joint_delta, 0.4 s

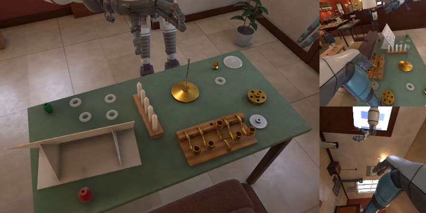R joints 107 67 -99 116 31 0 2, 738 -171 520, 89 23 -38, -8 92 37, 119, tips 21 -14 152, 33 129 154, 9 130 155. L joints 104 64 -94 75 131 -75 -44, 690 431 403, -28 -20 -94, -57 82 0, 119, tips 22 14 152, 30 -130 154, 6 -130 154. Torso joints 548. Base. Camera 1308 -311 941, -60 15 -79, 24 97 0

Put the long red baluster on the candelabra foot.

R552465418477697358698500t500500500 L499500500499501500500500
